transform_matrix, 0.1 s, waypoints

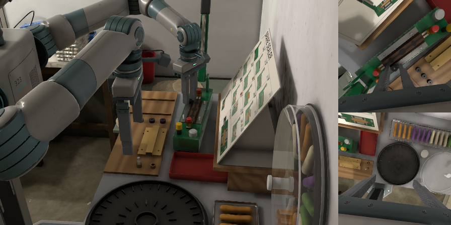R 496 -232 292, 0 0 -100, 0 -100 0, 128. L 601 297 85, 0 0 -100, -59 -81 0, 30. Base. Camera 689 -1047 870, -10 84 -53, 99 10 -3
right matrix: 1.000 0.000 -0.002 0.496 0.000 -1.000 -0.001 -0.232 -0.002 0.001 -1.000 0.292; gripper: 0.128
left matrix: 0.806 -0.592 -0.001 0.601 -0.592 -0.806 0.000 0.297 -0.001 0.000 -1.000 0.085; gripper: 0.030
base: 0.000 0.000 0.000

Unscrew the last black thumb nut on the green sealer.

right matrix: 1.000 0.000 -0.001 0.495 0.000 -1.000 -0.001 -0.232 -0.001 0.001 -1.000 0.292
left matrix: 0.812 -0.584 -0.001 0.600 -0.584 -0.812 0.000 0.298 -0.001 0.000 -1.000 0.084; gripper: 0.005
